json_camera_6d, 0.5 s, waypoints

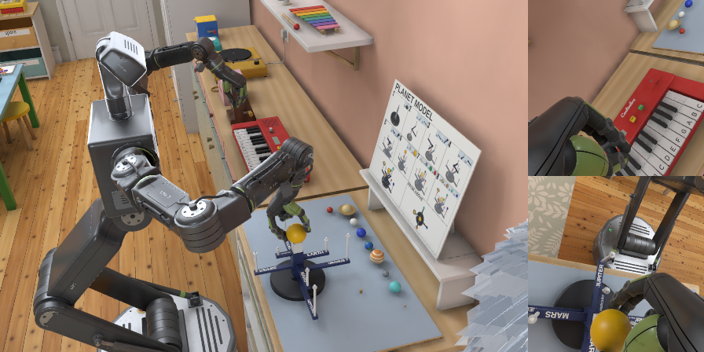R 79 141 1323, 49 78 39, -84 31 44, 47, tips 14 15 125, 24 77 126, 6 77 126, -10 40 66, -21 39 59. L -99 -255 1849, 5 84 55, -98 -6 19, 0, tips 15 -43 124, 24 -51 125, 5 -51 125, -10 -41 61, -22 -40 55. Base. Camera 1802, -5 -84 -54
{"right": {"position": [0.079, 0.141, 1.323], "rotation": [-0.227, 0.543, -0.809, -0.842, 0.308, 0.443], "gripper": 0.047, "thumb": [0.014, 0.015, 0.125], "index": [0.024, 0.077, 0.126], "middle": [0.006, 0.077, 0.126], "ring": [-0.010, 0.040, 0.066], "little": [-0.021, 0.039, 0.059]}, "left": {"position": [-0.099, -0.255, 1.849], "rotation": [-0.197, 0.544, -0.815, -0.979, -0.064, 0.194], "gripper": 0.000, "thumb": [0.015, -0.043, 0.124], "index": [0.024, -0.051, 0.125], "middle": [0.005, -0.051, 0.125], "ring": [-0.010, -0.041, 0.061], "little": [-0.022, -0.040, 0.055]}, "base": [0.000, 0.000, 0.000]}

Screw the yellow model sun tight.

{"right": {"position": [0.082, 0.141, 1.324], "rotation": [-0.986, 0.127, -0.105, -0.117, -0.091, 0.989], "gripper": 0.031, "thumb": [0.015, 0.026, 0.123], "index": [0.023, 0.070, 0.124], "middle": [0.006, 0.070, 0.124], "ring": [-0.010, 0.040, 0.061], "little": [-0.020, 0.039, 0.055]}, "left": {"position": [-0.099, -0.255, 1.849], "rotation": [-0.197, 0.544, -0.816, -0.979, -0.064, 0.194], "gripper": 0.000, "thumb": [0.015, -0.045, 0.123], "index": [0.024, -0.049, 0.125], "middle": [0.006, -0.049, 0.124], "ring": [-0.010, -0.041, 0.061], "little": [-0.021, -0.040, 0.054]}, "base": [0.000, 0.000, 0.000]}
